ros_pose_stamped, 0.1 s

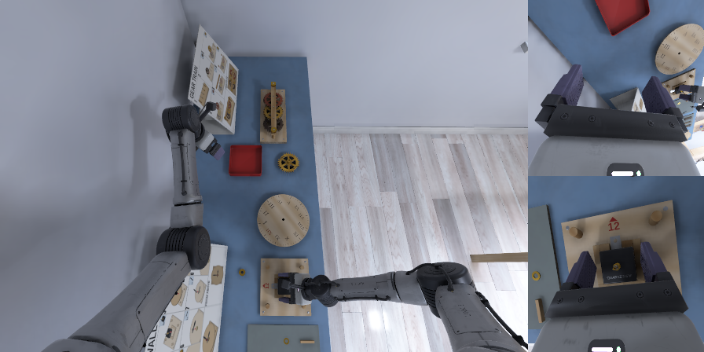R 137 -74 48, 0 69 -72, 100 0 0, 71. L 583 188 307, 8 -18 -98, -61 -79 9, 94. Base. Head 0 69. Camera 216 0 983, 36 0 -93, 0 -100 0
right_pose: {position: {x: 0.1367, y: -0.0744, z: 0.0483}, orientation: {x: -0.657, y: -0.655, z: -0.265, w: 0.264}}
right_gripper: {position: 0.0708}
left_pose: {position: {x: 0.5834, y: 0.1878, z: 0.3072}, orientation: {x: 0.944, y: -0.317, z: 0.066, w: 0.071}}
left_gripper: {position: 0.0940}
base: {forward: 0.0000, left: 0.0000, turn_left: 0.000}
head: {pan: 0.001, tilt: 1.202}

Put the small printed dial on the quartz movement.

right_pose: {position: {x: 0.1388, y: -0.0772, z: 0.0664}, orientation: {x: -0.671, y: -0.643, z: -0.267, w: 0.256}}
left_pose: {position: {x: 0.5650, y: 0.1732, z: 0.2866}, orientation: {x: 0.924, y: -0.370, z: 0.060, w: 0.070}}
base: {forward: -0.0002, left: 0.0000, turn_left: 0.000}
